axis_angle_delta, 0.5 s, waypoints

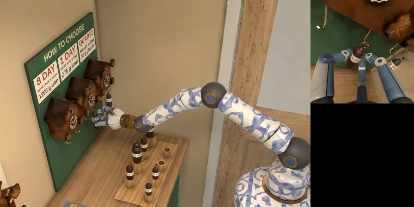R 866 -132 211, 93 -27 -23, -28 -96 0, 13, tips 0 -33 146, 5 1 147, -5 2 147. Base. Camera 257 977 1161, 24 -78 -58, -95 -30 0

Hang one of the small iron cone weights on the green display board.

position: 0.4 0.1 -0.6; rotation: 0.67 -0.51 0.54 1.0; gripper: 2.8; thumb: 0.0 1.2 -0.5; index: -2.2 -1.1 -1.8; middle: 2.2 -1.1 -1.8
base: 0.1 -0.1 0.0
